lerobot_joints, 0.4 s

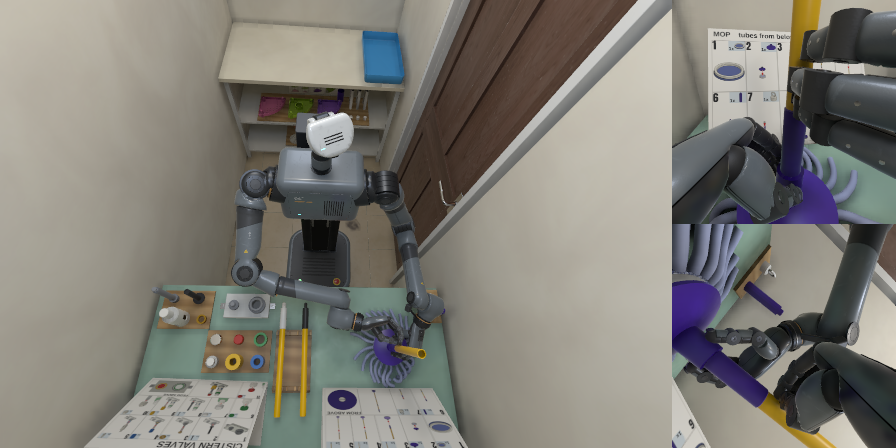R joints 60 18 -79 87 85 13 -110, 553 281 1005, 77 63 2, -63 77 8, 0, tips 16 52 116, 24 54 122, 6 55 121, -13 53 118. L joints -3 27 7 110 54 -57 19, 559 301 893, 18 -61 -78, -98 -16 -10, 24, tips 20 -25 122, 25 -67 126, 6 -64 125, -13 -55 120. Torso joints 684. Base. Camera 616 6 2051, -44 5 -90, -1 100 6
{"right_j1.pos": 60.5, "right_j2.pos": 17.9, "right_j3.pos": -78.7, "right_j4.pos": 87.5, "right_j5.pos": 85.5, "right_j6.pos": 13.3, "right_j7.pos": -110.1, "right_grip.pos": 0, "right_thumb_x.pos": 16.2, "right_thumb_y.pos": 51.6, "right_thumb_z.pos": 115.8, "right_index_x.pos": 24.2, "right_index_y.pos": 54.5, "right_index_z.pos": 121.8, "right_middle_x.pos": 5.6, "right_middle_y.pos": 55.4, "right_middle_z.pos": 121.2, "right_ring_x.pos": -13.1, "right_ring_y.pos": 52.7, "right_ring_z.pos": 118.1, "left_j1.pos": -3.4, "left_j2.pos": 26.9, "left_j3.pos": 7.1, "left_j4.pos": 109.5, "left_j5.pos": 54.2, "left_j6.pos": -57.3, "left_j7.pos": 19.0, "left_grip.pos": 25, "left_thumb_x.pos": 20.1, "left_thumb_y.pos": -24.9, "left_thumb_z.pos": 122.3, "left_index_x.pos": 25.3, "left_index_y.pos": -67.1, "left_index_z.pos": 126.1, "left_middle_x.pos": 5.6, "left_middle_y.pos": -63.8, "left_middle_z.pos": 125.5, "left_ring_x.pos": -13.3, "left_ring_y.pos": -54.6, "left_ring_z.pos": 119.9, "t1.pos": 684.0, "forward.pos": 0.0, "left.pos": 0.0, "turn_left.pos": 0.0}

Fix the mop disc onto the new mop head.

{"right_j1.pos": 71.1, "right_j2.pos": 17.0, "right_j3.pos": -84.5, "right_j4.pos": 90.0, "right_j5.pos": 130.2, "right_j6.pos": 27.5, "right_j7.pos": -143.5, "right_grip.pos": 0, "right_thumb_x.pos": 17.1, "right_thumb_y.pos": 41.4, "right_thumb_z.pos": 123.9, "right_index_x.pos": 25.2, "right_index_y.pos": 62.4, "right_index_z.pos": 124.9, "right_middle_x.pos": 5.6, "right_middle_y.pos": 54.4, "right_middle_z.pos": 124.7, "right_ring_x.pos": -13.1, "right_ring_y.pos": 53.5, "right_ring_z.pos": 121.0, "left_j1.pos": -3.3, "left_j2.pos": 26.4, "left_j3.pos": 6.5, "left_j4.pos": 107.3, "left_j5.pos": 54.7, "left_j6.pos": -57.0, "left_j7.pos": 18.2, "left_grip.pos": 9, "left_thumb_x.pos": 24.8, "left_thumb_y.pos": -75.8, "left_thumb_z.pos": 93.2, "left_index_x.pos": 21.9, "left_index_y.pos": -28.8, "left_index_z.pos": 107.2, "left_middle_x.pos": 5.6, "left_middle_y.pos": -43.2, "left_middle_z.pos": 115.7, "left_ring_x.pos": -13.5, "left_ring_y.pos": -55.3, "left_ring_z.pos": 120.8, "t1.pos": 682.7, "forward.pos": 0.0, "left.pos": 0.0, "turn_left.pos": 0.0}
